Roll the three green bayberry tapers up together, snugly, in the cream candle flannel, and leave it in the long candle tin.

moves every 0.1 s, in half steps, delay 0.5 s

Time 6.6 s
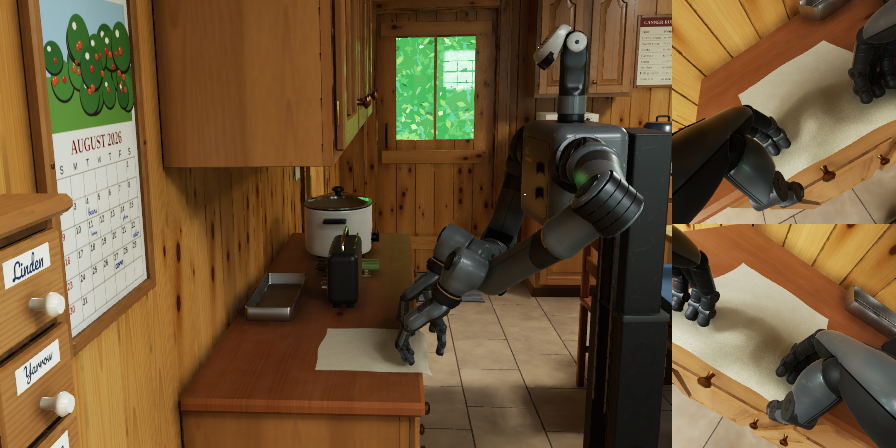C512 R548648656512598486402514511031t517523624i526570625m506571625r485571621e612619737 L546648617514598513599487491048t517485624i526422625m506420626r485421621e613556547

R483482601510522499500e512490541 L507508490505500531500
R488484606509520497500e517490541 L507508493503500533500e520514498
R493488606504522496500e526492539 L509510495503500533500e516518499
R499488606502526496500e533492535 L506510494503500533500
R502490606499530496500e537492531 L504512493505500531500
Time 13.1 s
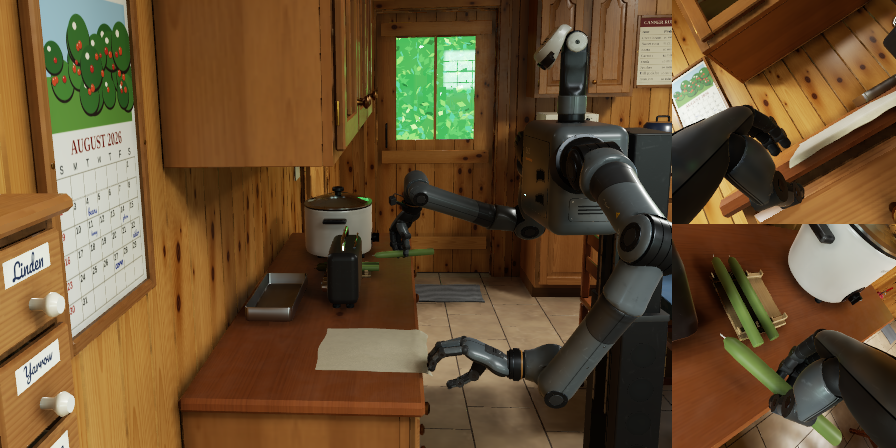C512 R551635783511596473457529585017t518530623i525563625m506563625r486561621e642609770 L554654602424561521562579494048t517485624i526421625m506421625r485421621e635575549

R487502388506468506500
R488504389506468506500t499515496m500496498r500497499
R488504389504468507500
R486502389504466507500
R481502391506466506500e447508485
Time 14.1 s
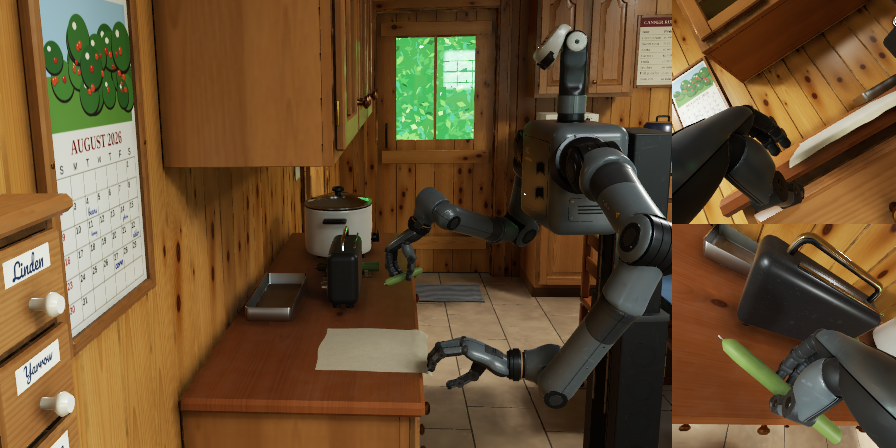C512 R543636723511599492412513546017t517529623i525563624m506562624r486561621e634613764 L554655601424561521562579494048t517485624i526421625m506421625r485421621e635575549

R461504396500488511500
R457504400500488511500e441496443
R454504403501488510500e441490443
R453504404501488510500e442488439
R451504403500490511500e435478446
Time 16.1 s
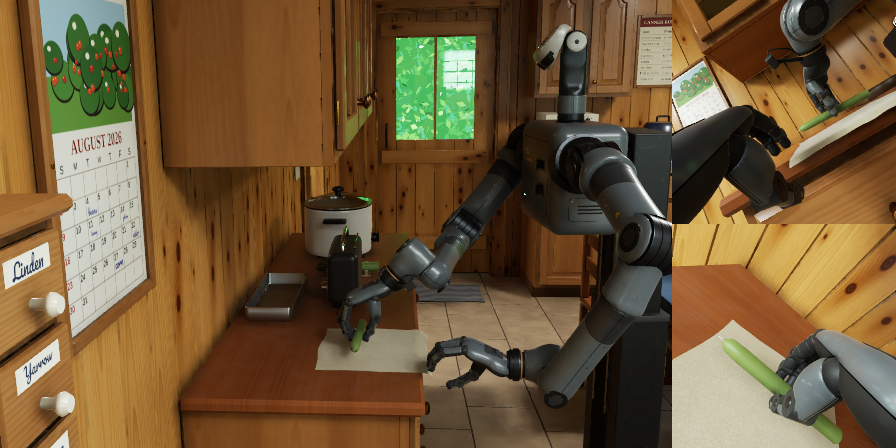C512 R510645638488599501401488507017t517529624i525563625m506563624r486561621e583603717 L554655602424561521562579494048t517485624i526421625m506421625r485421621e635575549

R497520500t501512497i500494498m500497499r500497499
Rt500504499i500498499m500499499r500499500
Rt500499500i500501500m500501500r500501500
Ri500501500m500501500r500501500
Rt500498500i500501500m500502500r500502500
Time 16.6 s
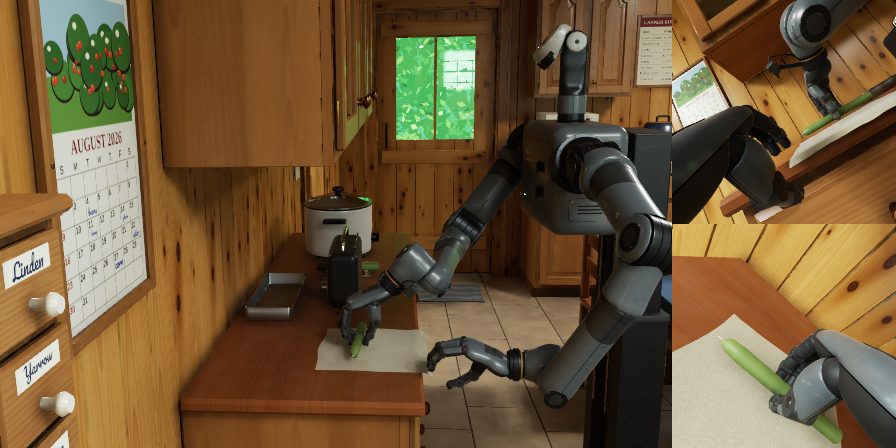C512 R510649638488599505401488507017t517529624i525563625m506563624r486561621e583603715 L554655601424561521562579494048t517485624i526421625m506421625r485421621e635574549

R500504500t500497500i500502500m500502500r500502500
Rt500494500i500505500m500505500r499506500
Rm500504500
Rt499494501i500502500
Rt499494501
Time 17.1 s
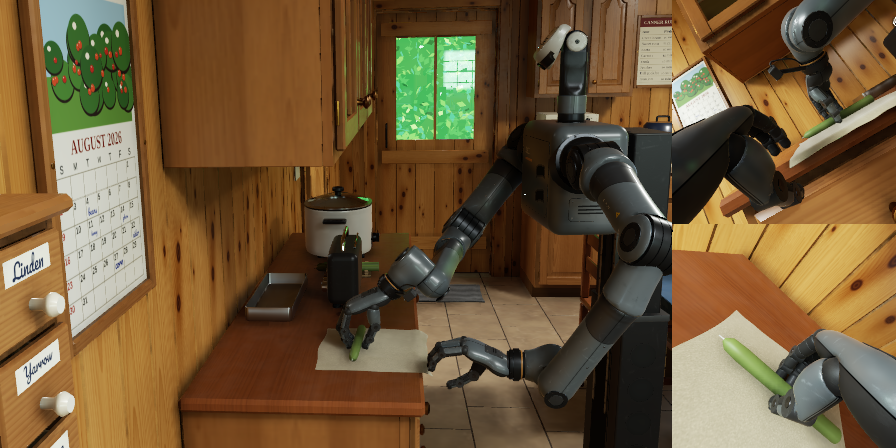C512 R509650638488599505401488507020t517529624i525565625m506564625r486563621e583602714 L554655601424561521562579494048t517485624i526421625m506421625r485421621e635575549

hold
Rt499494501
hold
hold
R501484501t500494500
R503464503t500493500i500501500m500501500r500501499
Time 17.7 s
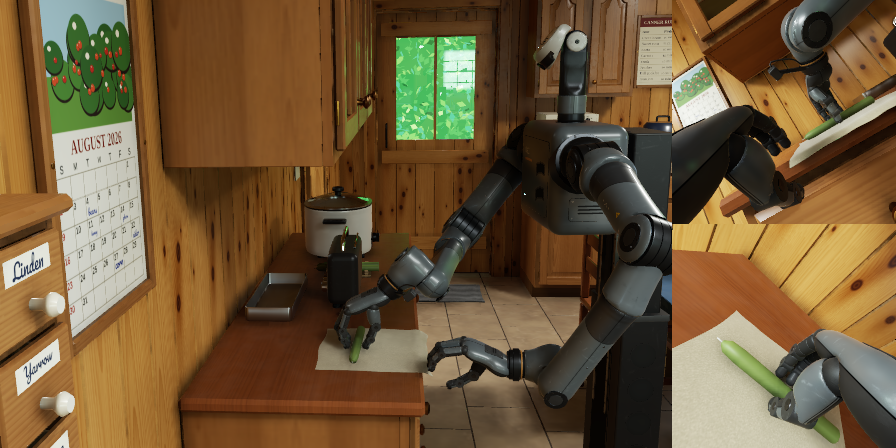C512 R509650638488599505401488507027t517526623i526569625m506569625r485569622e583602714 L554655601424561521562579494048t517485624i526421625m506421625r485421621e635575549

R508452517499502499500t500499500
R517456539497506497500t500503500
R531472564496512493500e513518554
R539486587496516490500
R544494599497516489500
R546496600496516487500
R546496597496518487500
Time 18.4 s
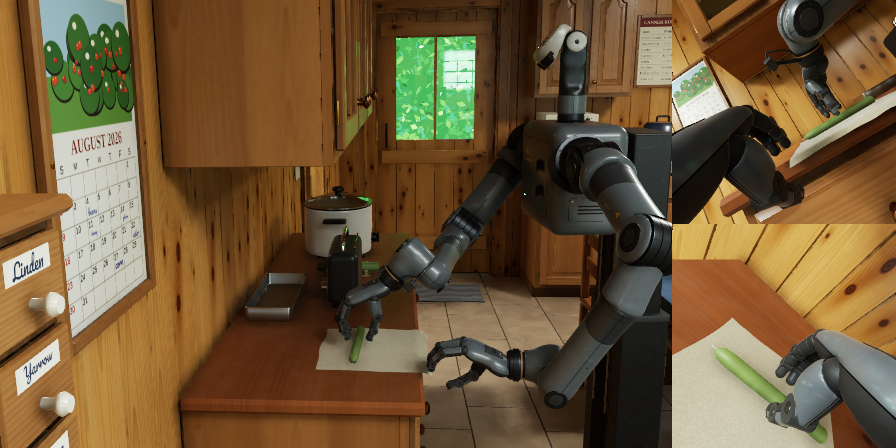C512 R510645638489599505401488507034t516520624i526570625m506570625r485569621e583603716 L554655601424561521562579495048t517485624i526421625m506421625r485421621e635575549

R546496597496518487500e547518566
R544496599496518487500e548514568
R541496601496518487500
R539498604496516487500
R536498604497518489500
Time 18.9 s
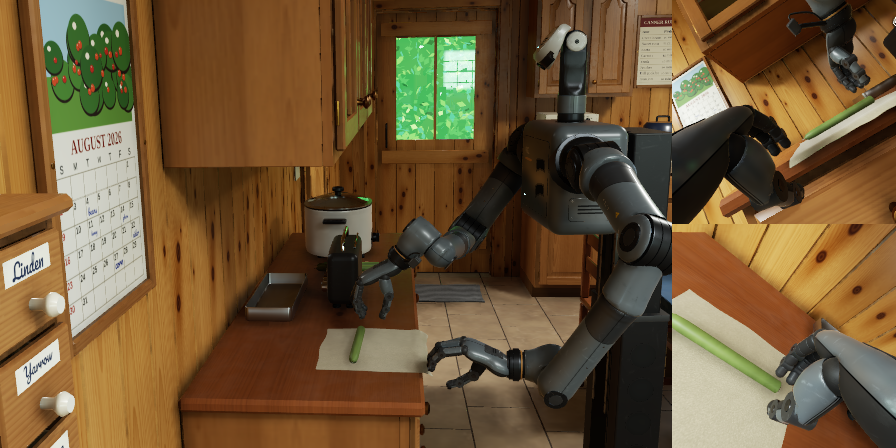C512 R521639661497600502402497520031t517523624i526570625m506570625r485570621e591609733 L554655601424561521562579494048t517485624i526421625m506421625r485421621e635574549

R533496604496522490500
R530496604495524491500e560496551
R526498605496528493500e558492547
R524498607494532494500e559492538
R522498607494532494500e557492531
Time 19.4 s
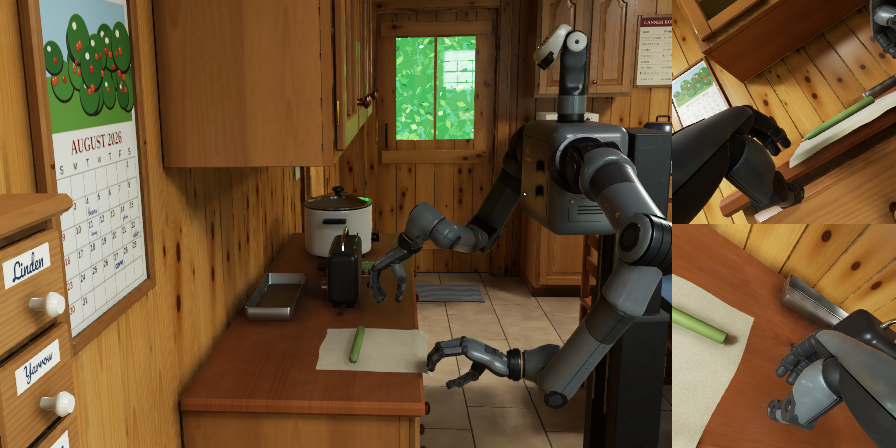C512 R532638688508600496407509535031t517523624i526570625m506570625r485570621e605613751 L554655601424561521562579494048t517485624i526421625m506421625r485421621e635575549

R517498608496532496500e553490527
R514496608496532496500e549490522
R513496609496534496500e543490517
R513498609496534496500e538490514
R513498609496532496500
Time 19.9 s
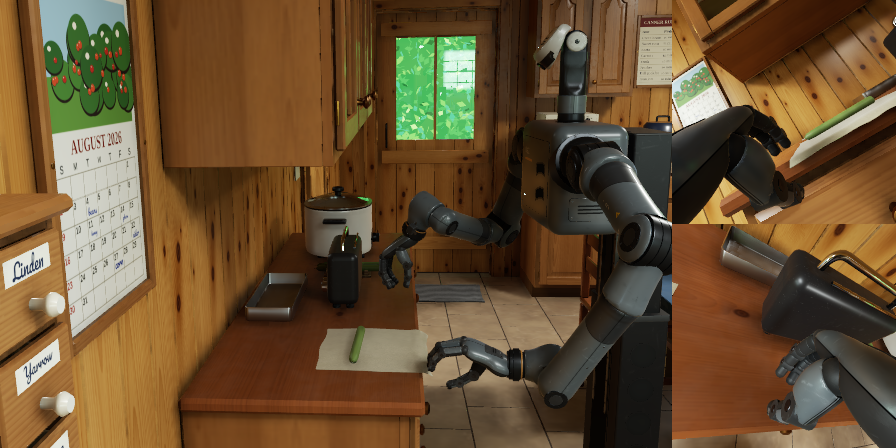C512 R540637716513598488419517556031t517523624i526570625m506570625r485570621e622612763 L554655601424561521562579494048t517485624i526421625m506421625r485421621e635574549

R513498609496532496500
R514498608496532496500
R512498608496532496500
R506498608494534494500
R495498602494534494500e478494512
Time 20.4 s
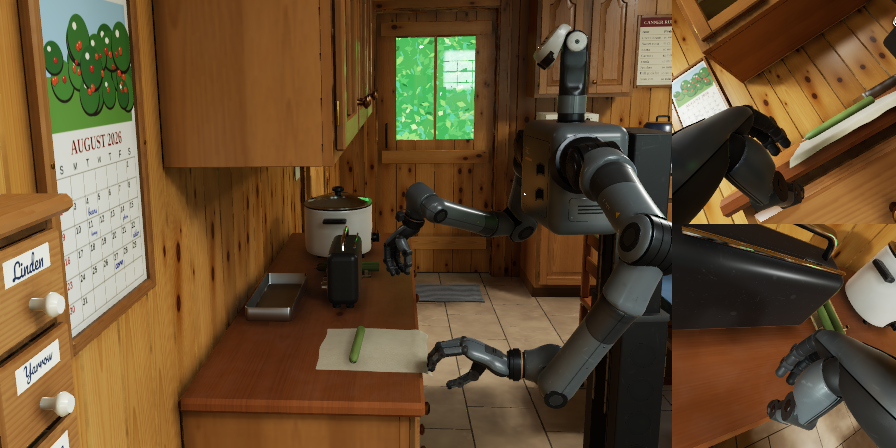C512 R545637745512597479440524576031t517523624i526570625m506570625r485570621e635610769 L554655601424561521562579494048t517485624i526421625m506421625r485421621e635574549

R479498591496534496500e461492515
R461500581497530497500e446490513
R447502569497524497500
R432502556496518498500
R424502545497516500500
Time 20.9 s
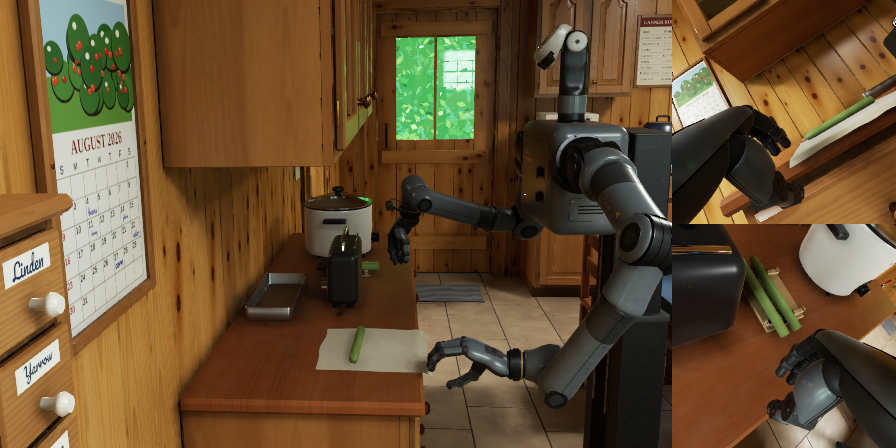C512 R548636774509595470467531589031t517523624i526570625m506570625r485570621e639609770 L554654601424561521562579494048t517485624i526421625m506421625r485421621e635574549

R417502532497514500500
R415502523499512501500
R413502519499512501500
R415504518499512501500
R430502514499510501500
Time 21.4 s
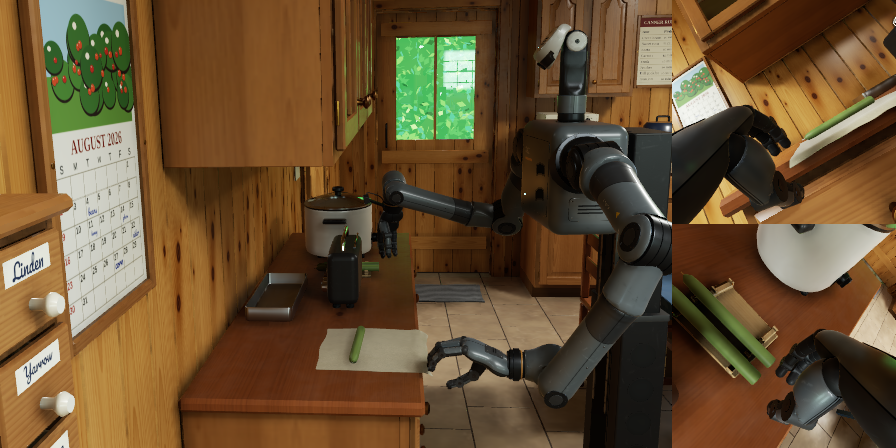C512 R539636793504593464490536593031t517523624i526570625m506570625r485570621e624606773 L554655601424561521562579494048t517485624i526421625m506421625r485421621e635574549

R450502509499508501500
R474500505
hold
hold
hold
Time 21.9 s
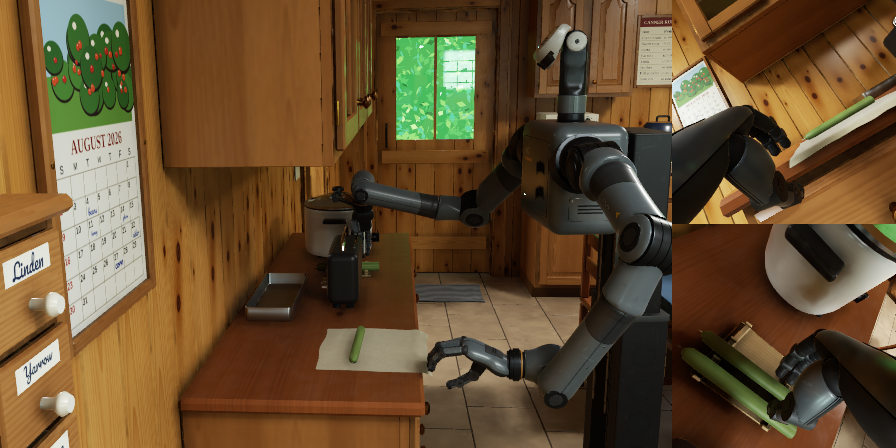C512 R514637801500592460502540592031t517523624i526570625m506570625r485570621e600598772 L554655601424561521562579494048t517485624i526421625m506421625r485421621e635574549

R500516503500498500500
R498530504500496500500
R500534503
R500532500
R500530497
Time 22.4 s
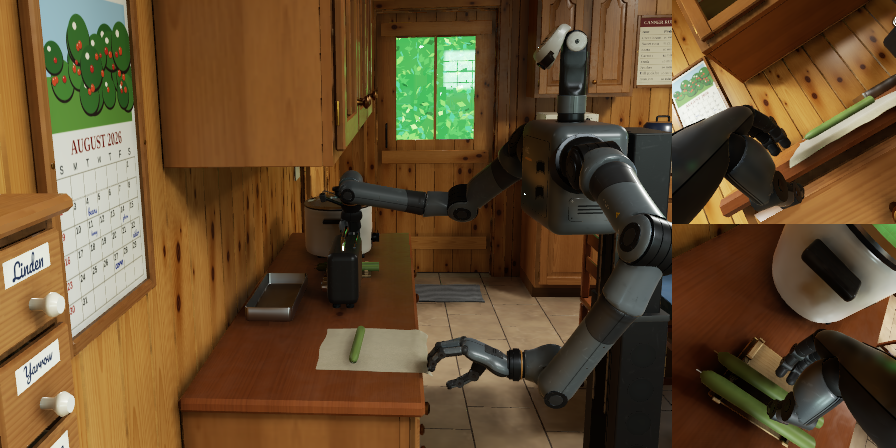C512 R507637802498591459505541591031t517523624i526570625m506570625r485570621e593594770 L554655601424561521562579494048t517485624i526421625m506421625r485421621e635574549

R502526496t500503500i500496500m500497500r500498500
R502516496t500506500i499494500m500495500r500496500
R500508497i499494500m500495500
Rt501500500i499494500m500495500r500496500
Rt500498500i499494500m500495500r500496500
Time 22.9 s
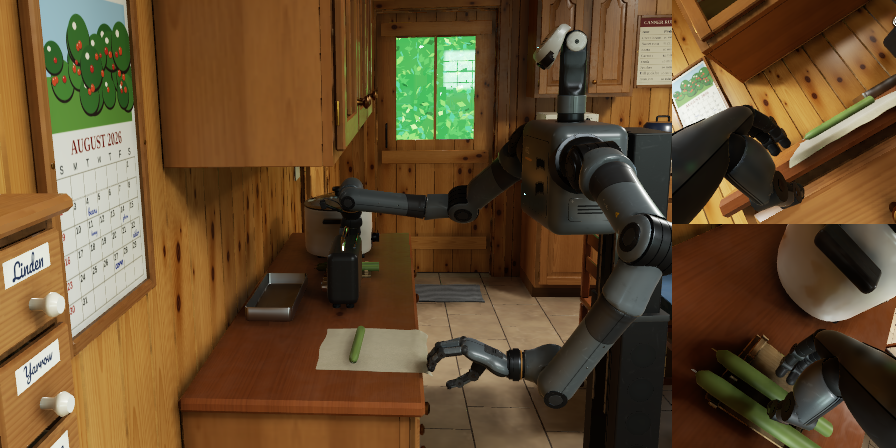C512 R507644803499591459504541591031t517523624i526570625m506570625r485570621e593595770 L554655602424561521562579494048t517485624i526421625m506421625r485421621e635574549

Ri500499500m500495500r500496500
Ri500500499m500495500r500496500
Rm500497500r500496500
R501494499t501508499i499493499m500499499r501492500
R501478499t501515497i499490498m500498498e505496511
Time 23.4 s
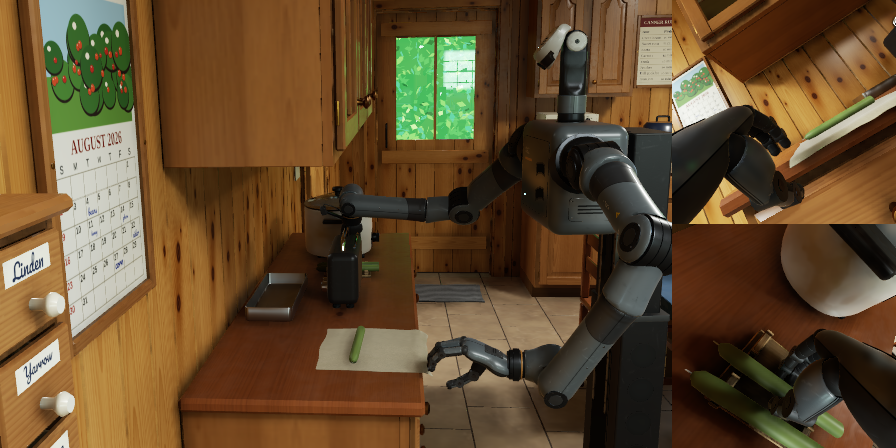C512 R507648802498591459504541591021t517527624i525564625m506565625r486566621e594596769 L554655601424561521562579494048t517485624i526421625m506421625r485421621e635574549

R507460499500498500500t502519495i499489497m500496498r500498500
R520448498500496500500m500496498r500497499
R540448495503492500500t501518495i499489497m500495499
R570466492503486500500m500495498
R594484491503482500500
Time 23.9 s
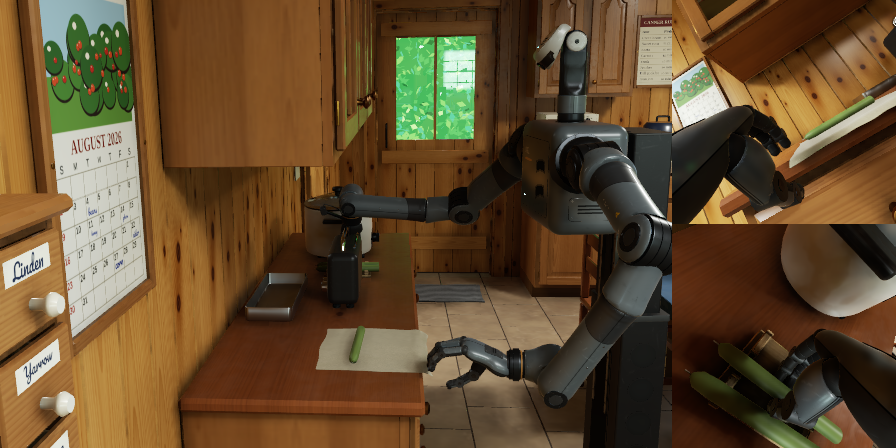C512 R507648802498591459504541591021t517524624i525562624m506561625r486560621e594596769 L554655601424561521562579494048t517485624i526421625m506421625r485421621e635574549

R606494490503480500500i499489496
R608496486503478500500
R604496476504476499500
R596496461504472499500e608508500
R578498442504470502500e595504495
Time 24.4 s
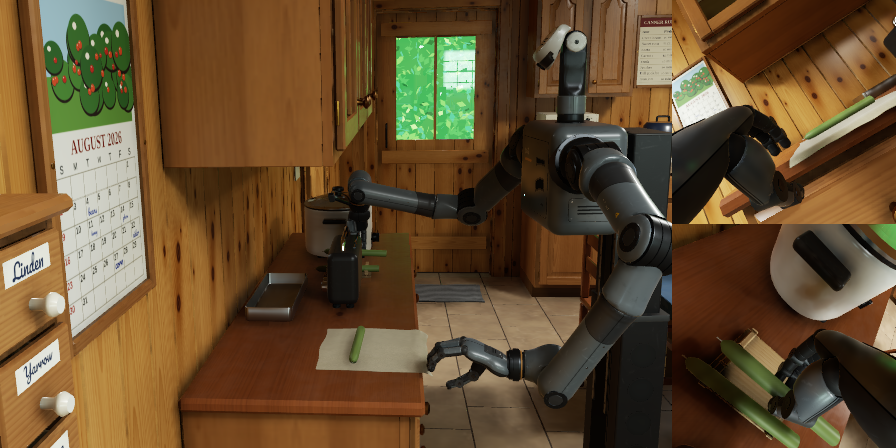C512 R516636801500592461498539592017t517527624i525560625m506560625r486558621e603599773 L554655601424561521562579495048t517485624i526421625m506421625r485421621e635575549

R558500428506468503500
R533502416506466503500
R514502407506464506500
R494502398506464506500
R484502394506466506500
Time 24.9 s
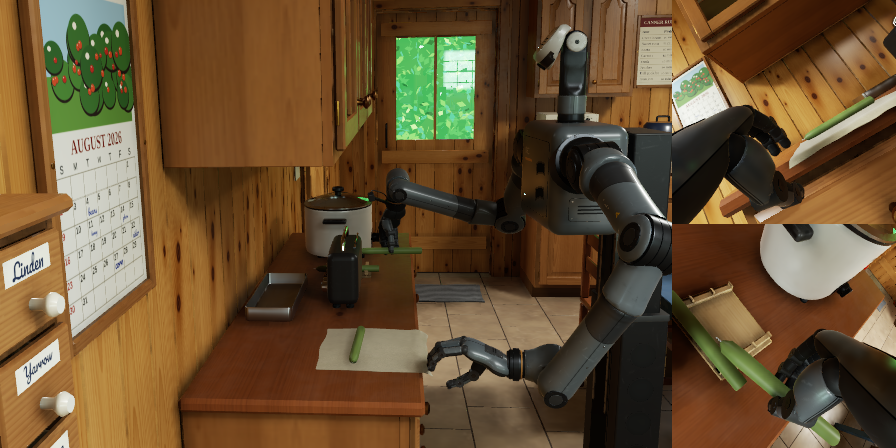C512 R543635796507594466478535591017t517526624i525560625m506560624r486558621e632605775 L554654602424561521562579494048t517485624i526421625m506421625r485421621e635574549

R480502392506468506500e484502501
R481504391506468506500m500497499r500496498e476502501
R480502392506468506500e469506496
R480502392504468507500e462510495
R480502392503468506500e456510492
